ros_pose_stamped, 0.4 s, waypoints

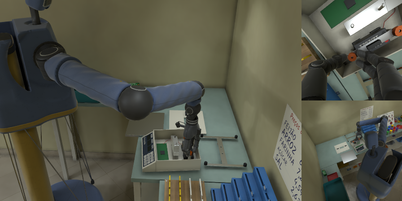R 624 -601 87, 0 0 -100, 86 51 0, 24, tips 0 -24 176, 15 23 178, -15 23 178. Base. Camera -79 -1553 1048, 39 78 -49, 89 -45 -1
pose: {position: {x: 0.6239, y: -0.6011, z: 0.0869}, orientation: {x: 0.494, y: 0.870, z: 0.000, w: 0.002}}
gripper: {position: 0.0241}
thumb: {thumb_x: 0.0000, thumb_y: -0.0238, thumb_z: 0.1762}
index: {index_x: 0.0152, index_y: 0.0229, index_z: 0.1776}
middle: {middle_x: -0.0152, middle_y: 0.0226, middle_z: 0.1780}
base: {forward: 0.0000, left: 0.0000, turn_left: 0.000}

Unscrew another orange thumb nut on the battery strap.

pose: {position: {x: 0.6229, y: -0.6011, z: 0.0867}, orientation: {x: 0.476, y: 0.879, z: 0.000, w: 0.001}}
gripper: {position: 0.0154}
thumb: {thumb_x: 0.0000, thumb_y: -0.0198, thumb_z: 0.1762}
index: {index_x: 0.0152, index_y: 0.0189, index_z: 0.1776}
middle: {middle_x: -0.0152, middle_y: 0.0176, middle_z: 0.1780}
